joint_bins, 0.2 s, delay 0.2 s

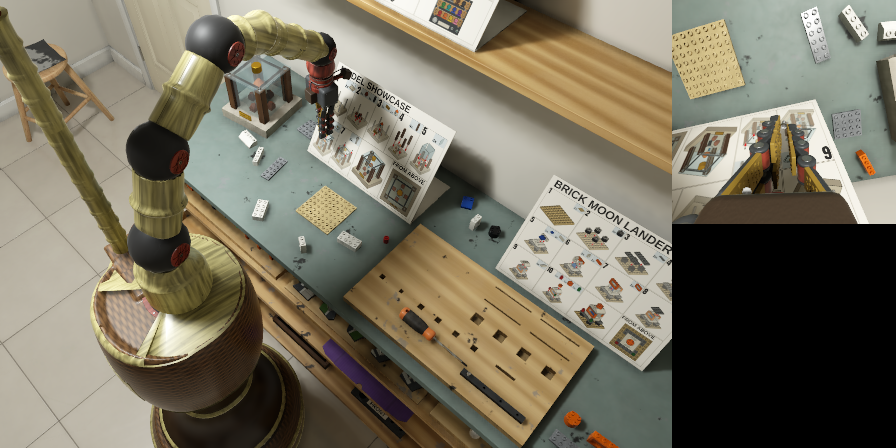R joints -20 20 30 79 -1 51 -158, 622 210 143, 0 -1 -100, 3 100 -1, 8. Torso joints 216. Base. Camera -65 -753 1298, 35 47 -81, 79 -61 -1

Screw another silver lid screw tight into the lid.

115 144 117 107 127 143 124 0 128 128 128 128
